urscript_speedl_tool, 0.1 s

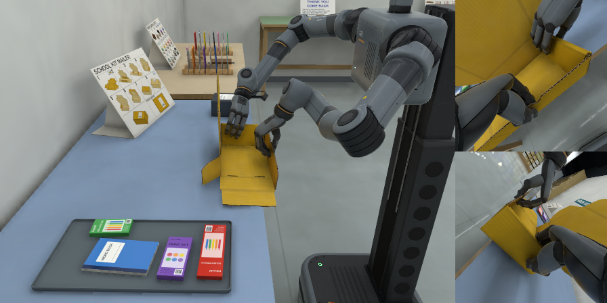R 26 570 1316, -34 92 -17, 0 -18 -98, 16, tips 16 43 122, 26 75 124, 6 75 125, -15 75 121. L 140 568 1164, 17 98 1, 98 -17 -5, 0, tips 17 -38 123, 24 -53 124, 6 -52 124, -13 -50 121. Base. Camera 1470, 0 44 90, 100 0 0

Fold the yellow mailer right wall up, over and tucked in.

speedl(in_tool([-0.004, -0.004, -0.005, -0.15, -0.01, 0.04]), a=5) # right
rq_move(252) # right
set_thumb([0.000, 0.000, 0.000]) # right
set_index([0.000, 0.000, 0.000]) # right
set_middle([0.000, 0.000, 0.000]) # right
set_ring([0.000, 0.000, 0.000]) # right
speedl(in_tool([0.000, 0.000, 0.000, 0.00, 0.00, 0.00]), a=5) # left
rq_move(255) # left
set_thumb([0.000, 0.000, 0.000]) # left
set_index([0.000, 0.000, 0.000]) # left
set_middle([0.000, 0.000, 0.000]) # left
set_ring([0.000, 0.000, 0.000]) # left
set_base([0.000, 0.000, 0.00])
